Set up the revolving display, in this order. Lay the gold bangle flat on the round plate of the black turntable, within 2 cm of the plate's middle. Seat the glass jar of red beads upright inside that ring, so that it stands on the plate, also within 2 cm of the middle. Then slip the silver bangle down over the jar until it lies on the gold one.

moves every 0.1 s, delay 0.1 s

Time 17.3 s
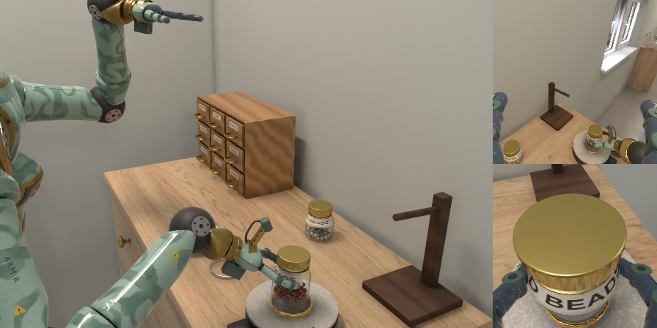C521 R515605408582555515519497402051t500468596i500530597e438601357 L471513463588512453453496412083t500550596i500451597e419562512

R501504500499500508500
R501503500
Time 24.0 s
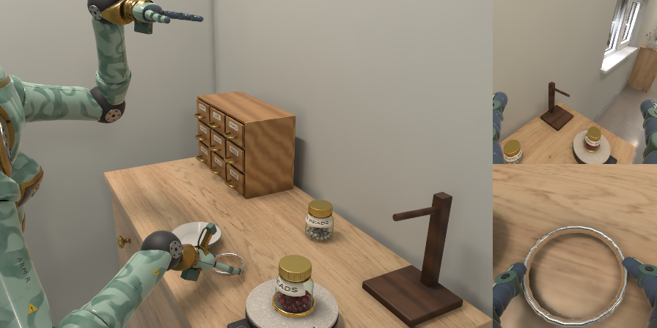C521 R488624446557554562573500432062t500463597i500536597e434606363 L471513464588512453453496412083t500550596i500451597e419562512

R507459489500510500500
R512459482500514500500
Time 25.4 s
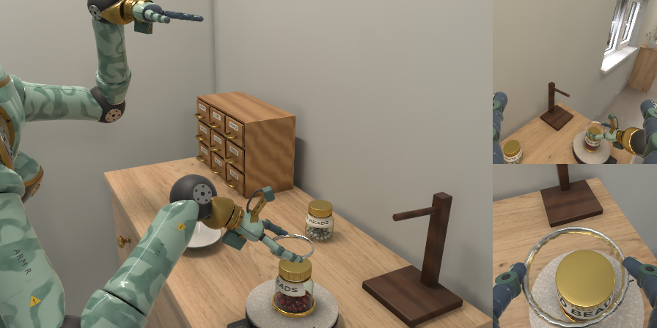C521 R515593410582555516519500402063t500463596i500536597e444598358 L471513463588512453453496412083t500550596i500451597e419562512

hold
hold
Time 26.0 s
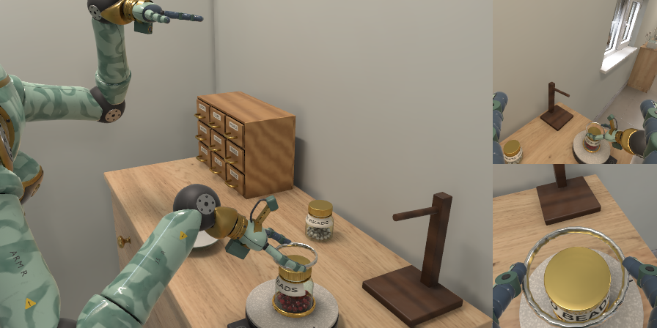C521 R516597409582555516519500402063t500463596i500536597e443599358 L471513463588512453453496412083t500550596i500451597e419562512

R499513500
R499513500
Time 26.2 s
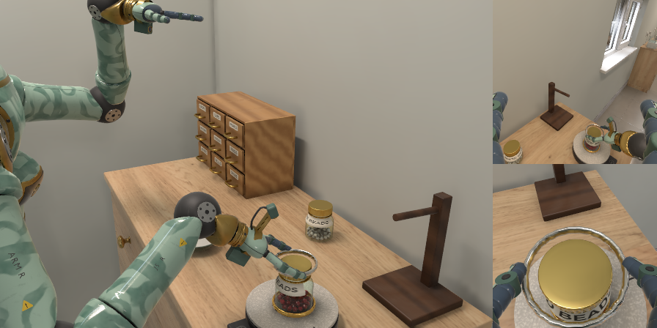C521 R516600409582555516519500402063t500463596i500536597e442599358 L471513463588512453453496412083t500550596i500451597e419562512

R499513500
R499513500
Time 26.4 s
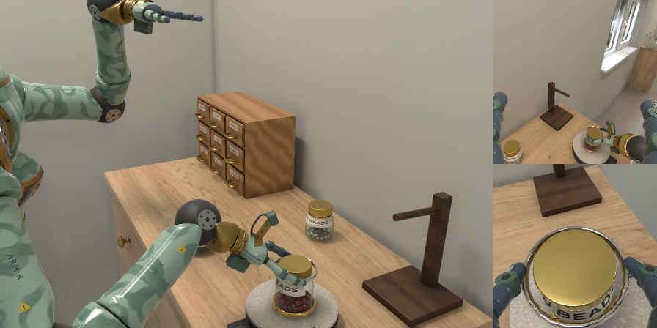C521 R516603409582555516519500402063t500463596i500536597e440600358 L471513463588512453453496412083t500550596i500451597e419562512

R498513500
R498514500e497502499
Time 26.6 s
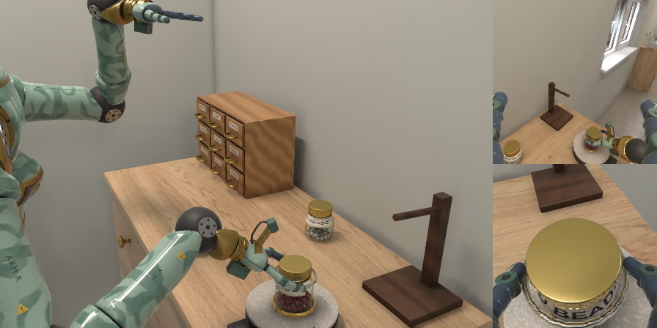C521 R516606409582555516519500402063t500463596i500536597e439601358 L471513463588512453453496412083t500550596i500451597e419562512

R499513500
R499513500
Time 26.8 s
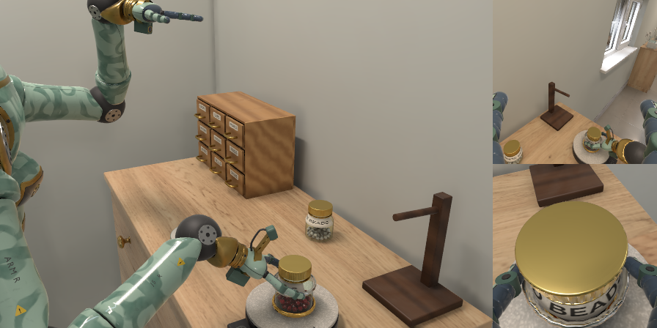C521 R516609409582555516519500402063t500463596i500536597e438602358 L471513463588512453453496412083t500550596i500451597e419562512

R499513500
R499511500
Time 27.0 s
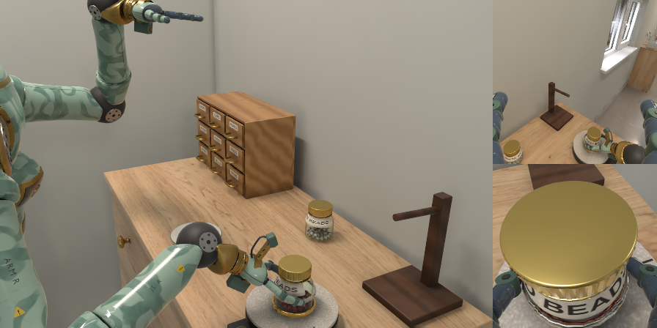C521 R516612409582555516519500402063t500463596i500536597e437602358 L471513463588512453453496412083t500550596i500451597e419562512

R499509500
R499506500
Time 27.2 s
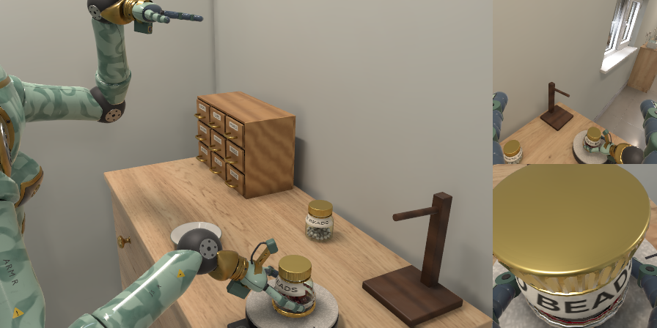C521 R516615409582555516519500402063t500463596i500536597e436603358 L471513463588512453453496412083t500550596i500451597e419562512

R499503500
hold
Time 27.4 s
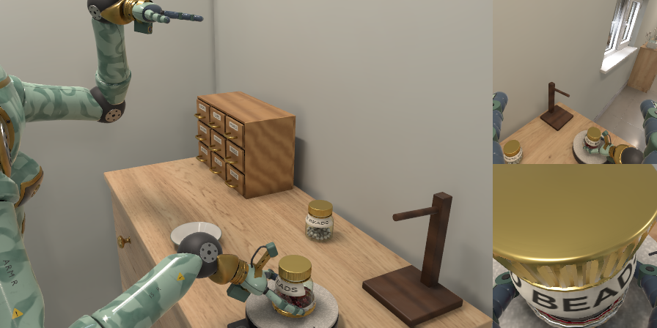C521 R517616409582555516519500402063t500463596i500536597e436603359 L471513463588512453453496412083t500550596i500451597e419562512

hold
Rt500518500i500472497
Rt500499500i500500501
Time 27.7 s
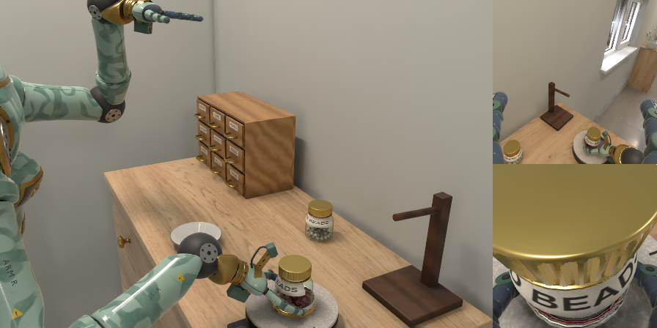C521 R516616409582555516519500402063t500463596i500536597e436603359 L471513463588512453453496412083t500550596i500451597e419562512

Rt500498500i500502500
Rt500496500i500504500
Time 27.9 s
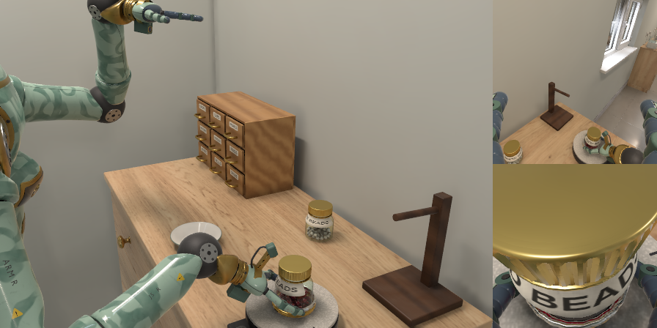C521 R516616409582555516519500402065t500462596i500537597e436603359 L471513463588512453453496412083t500550596i500451597e419562512

Rt500491500i500508500
Ri500508500
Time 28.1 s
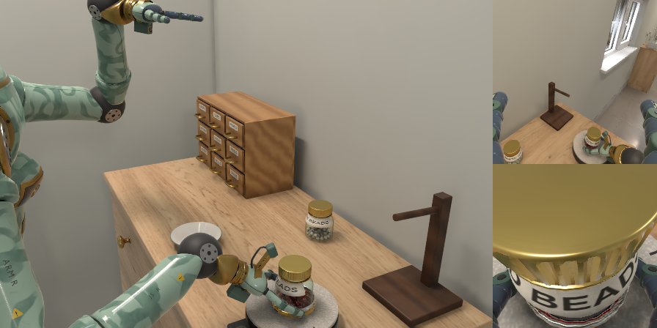C521 R516616409582555516519500402069t500460596i500539597e436603359 L471513463588512453453496412083t500550596i500451597e419562512

Rt500496500i500504500
hold
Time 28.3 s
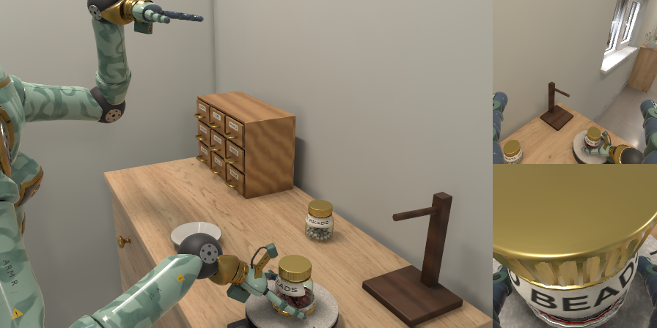C521 R516616409582555516519500402081t500454596i500545597e436603359 L471513463588512453453496412083t500550596i500451597e419562512

R495497499t500498500i500503500
R488492497i500503500
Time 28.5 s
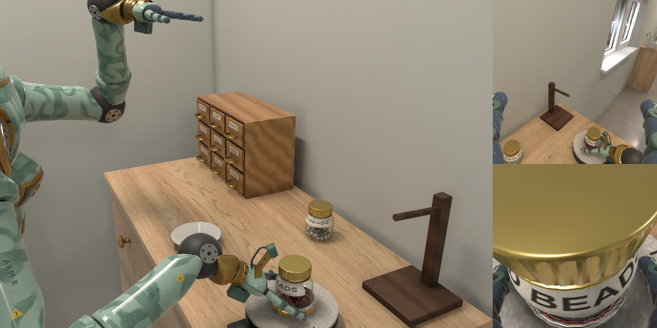C521 R516616409582555516519500402082t500453596i500546597e435603359 L471513463588512453453496412083t500550596i500451597e419562512

R479485496
R471479494e489496486
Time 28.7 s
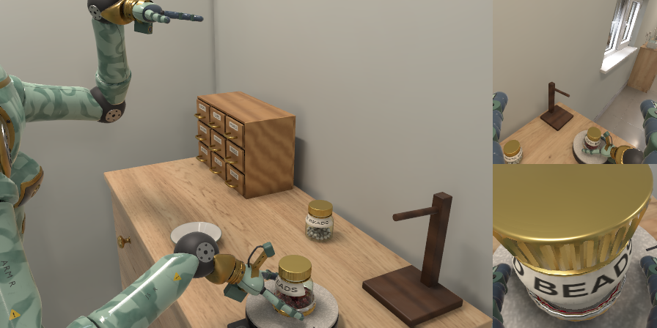C521 R514615408582555516519500402083t500451596i500549597e434603358 L471513463588512453453496412083t500550596i500451597e419562512

R472474489499502500500e491493484
R479470481499504501500e495491483
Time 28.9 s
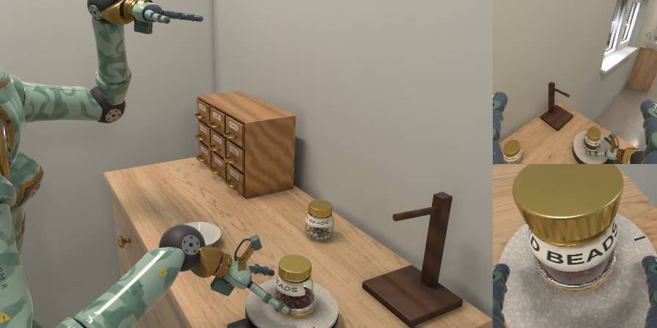C521 R509611407582555516519500402083t500451596i500549597e432603355 L471513463588512453453496412083t500550596i500451597e419562512

R490469471500508502500e501489485
R501472464500512504500e507488487
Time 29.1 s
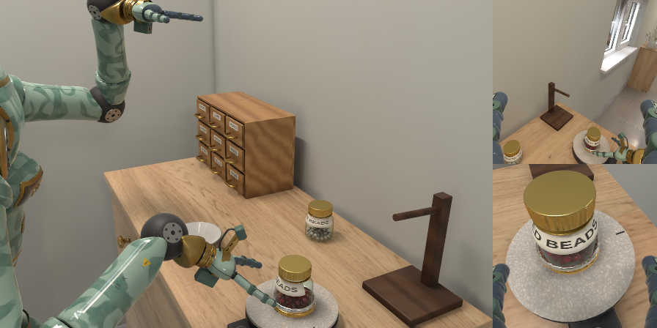C521 R504604403582555514517500401083t500450596i500549597e430601351 L471513463588512453453496412083t500550596i500451597e419562512

R509475461500513504500e510488489
R512477461500513504500e511488491
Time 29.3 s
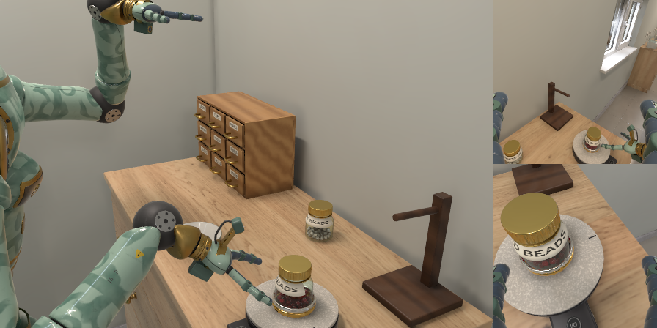C521 R504599396582557507508500400083t500450596i500549597e431598348 L471513463588512453453496412083t500550596i500451597e419562512

R511481466500511503500e510490493
R508485474500508502500
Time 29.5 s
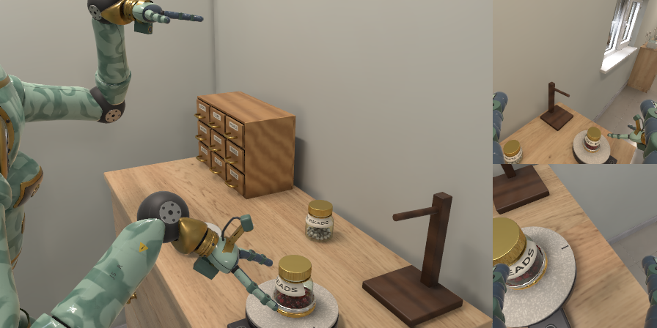C521 R506595389581559501501500400083t500450596i500549597e433595346 L471513463588512453453496412083t500550596i500451597e419562512

R504490483499504501500
R501495493
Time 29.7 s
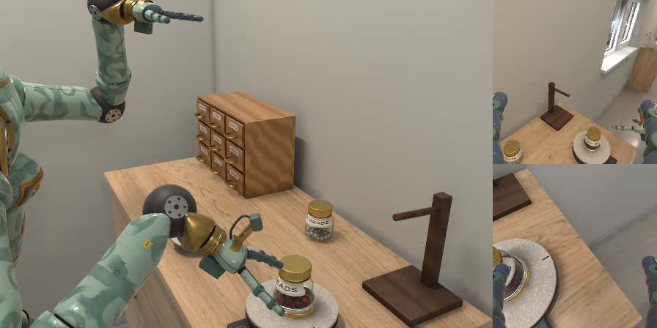C521 R509591381579561495493500400083t500450596i500549597e435594344 L471513463588512453453496412083t500550596i500451597e419562512

hold
R499499501500500500500
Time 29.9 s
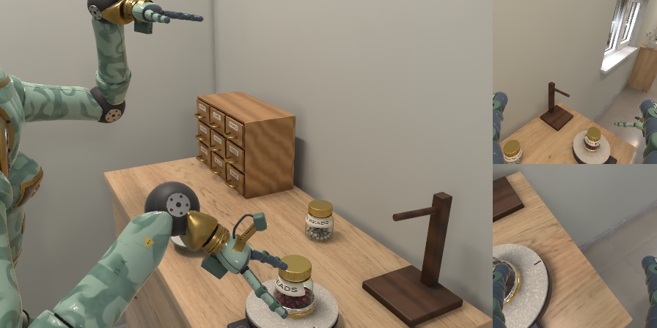C521 R509590379579562493492500400083t500450596i500549597e435593344 L471513463588512453453496412083t500550596i500451597e419562512

hold
hold
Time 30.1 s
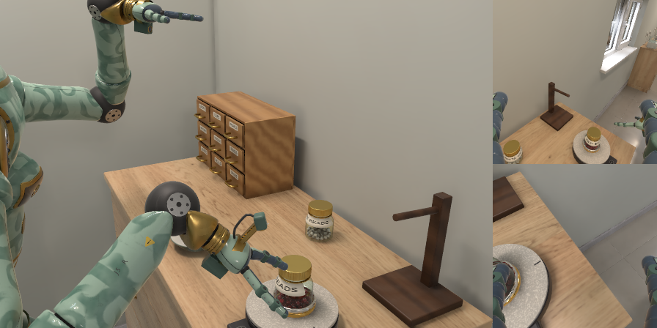C521 R510590379579562493492500400083t500450596i500549597e435593344 L471513463588512453453496412083t500550596i500451597e419562512

hold
hold
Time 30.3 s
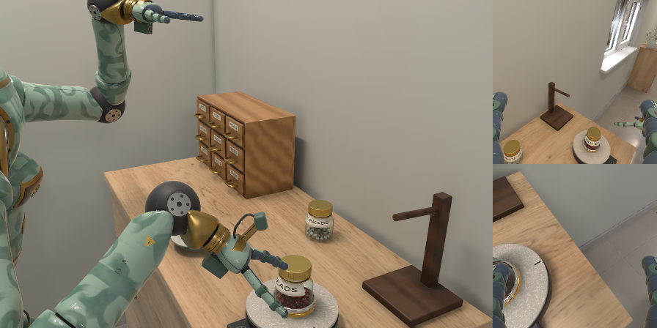C521 R510590379578562493492500400083t500450596i500549597e435593344 L471513463588512453453496412083t500550596i500451597e419562512

hold
hold
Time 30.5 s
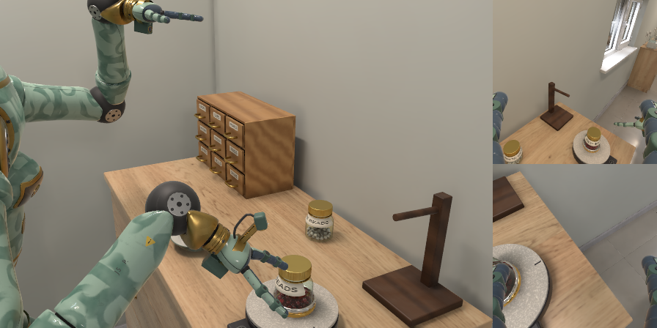C521 R510590379578562493492500400083t500450596i500549597e435593344 L471513463588512453453496412083t500550596i500451597e419562512

hold
hold
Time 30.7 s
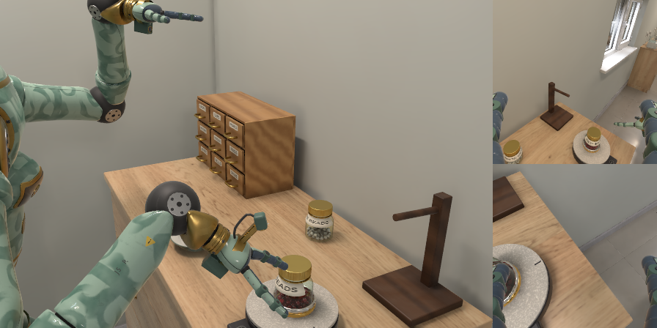C521 R510590379578562493492500400083t500450596i500549597e435593344 L471513463588512453453496412083t500550596i500451597e419562512

hold
hold
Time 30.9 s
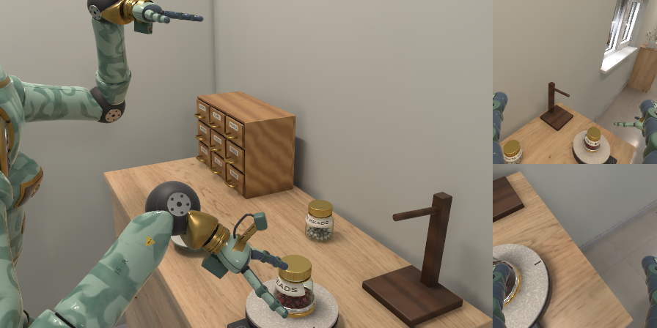C521 R510590379578562493492500400083t500450596i500549597e435593344 L471513463588512453453496412083t500550596i500451597e419562512

done
